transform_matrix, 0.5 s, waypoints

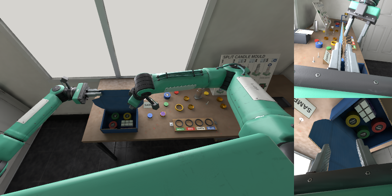R 496 -25 198, 30 22 -93, -75 66 -9, 52. L 574 149 237, -18 -98 1, -98 18 -4, 8. Base. Head -12 52. Camera 129 -15 708, 60 -13 -79, -21 -98 0
right matrix: -0.592 -0.747 0.303 0.496 -0.720 0.659 0.217 -0.025 -0.362 -0.090 -0.928 0.198; gripper: 0.052
left matrix: -0.035 -0.983 -0.178 0.574 0.013 0.178 -0.984 0.149 0.999 -0.036 0.007 0.237; gripper: 0.008
base: 0.000 0.000 0.000
head: -0.211 0.907

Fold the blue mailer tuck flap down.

right matrix: -0.284 -0.931 0.229 0.508 -0.893 0.344 0.290 -0.062 -0.349 -0.122 -0.929 0.218; gripper: 0.048
left matrix: -0.508 -0.843 -0.179 0.535 0.098 0.150 -0.984 0.155 0.856 -0.517 0.007 0.229; gripper: 0.000
head: -0.210 0.907
